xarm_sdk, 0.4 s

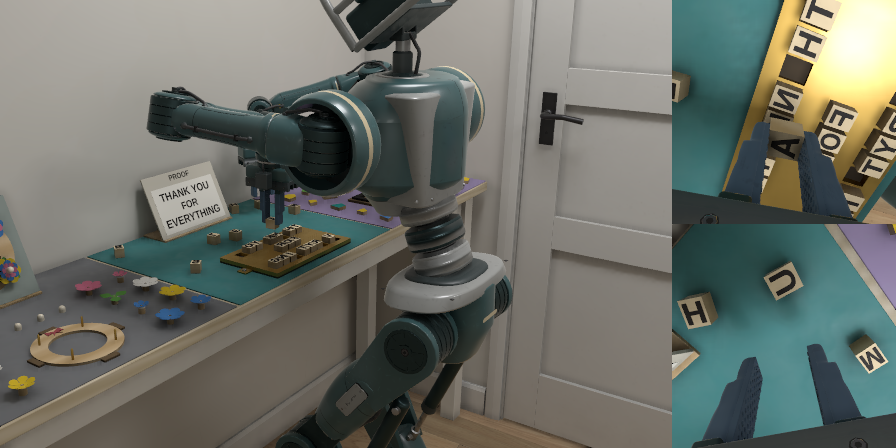R 543 -194 63, -1 0 -100, -47 -88 1, 36. L 362 -12 71, 0 1 -100, -99 -13 0, 23. Base. Camera -713 1284 609, 54 -78 -31, -82 -57 0
right.set_servo_cartesian([543.3, -194.2, 63.3, 179.7, 0.7, -28.1])
right.set_gripper_position(278)
left.set_servo_cartesian([362.0, -11.8, 70.8, -179.8, 0.8, -82.8])
left.set_gripper_position(177)
base.move(0.0, 0.0, 0.0)

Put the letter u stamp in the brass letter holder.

right.set_servo_cartesian([583.2, -230.3, 44.9, 179.4, 0.2, -13.1])
left.set_servo_cartesian([366.6, -53.3, 54.1, -179.6, 0.1, -89.4])
left.set_gripper_position(102)
base.move(-0.2, -0.1, 0.0)
